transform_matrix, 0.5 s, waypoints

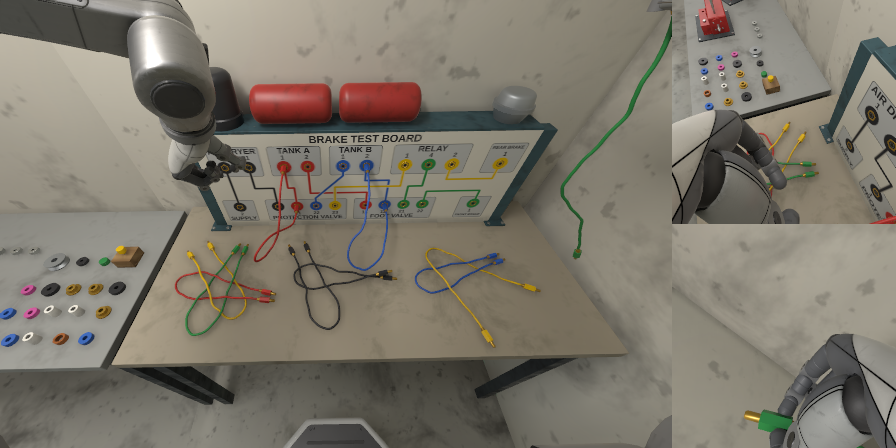R 585 -469 649, 99 10 -7, 9 -99 -6, 3, tips 17 36 123, 19 62 123, 7 49 67, -12 47 60. L 555 196 402, 44 -35 -83, 0 -92 39, 10, tips 17 -32 123, 18 -70 124, 7 -47 80, -11 -43 71. Base. Head -1 47. Camera 137 -11 703, 68 0 -74, -1 -100 -1
right matrix: 0.071 0.095 0.993 0.585 -0.049 -0.994 0.099 -0.469 0.996 -0.055 -0.066 0.649; gripper: 0.003; thumb: 0.017 0.036 0.123; index: 0.019 0.062 0.123; middle: 0.007 0.049 0.067; ring: -0.012 0.047 0.060
left matrix: 0.900 0.004 0.437 0.555 0.172 -0.922 -0.346 0.196 0.402 0.387 -0.830 0.402; gripper: 0.010; thumb: 0.017 -0.032 0.123; index: 0.018 -0.070 0.124; middle: 0.007 -0.047 0.080; ring: -0.011 -0.043 0.071
base: 0.000 0.000 0.000
head: -0.012 0.821

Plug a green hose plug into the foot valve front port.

right matrix: 0.071 0.094 0.993 0.584 -0.046 -0.994 0.097 -0.464 0.996 -0.053 -0.066 0.651; gripper: 0.000; thumb: 0.013 0.047 0.119; index: 0.021 0.054 0.119; middle: 0.007 0.049 0.068
left matrix: 0.900 0.003 0.437 0.554 0.173 -0.921 -0.350 0.200 0.401 0.390 -0.829 0.401; thumb: 0.017 -0.031 0.123; index: 0.018 -0.069 0.124; middle: 0.007 -0.047 0.079; ring: -0.011 -0.044 0.071
base: 0.000 0.001 0.000
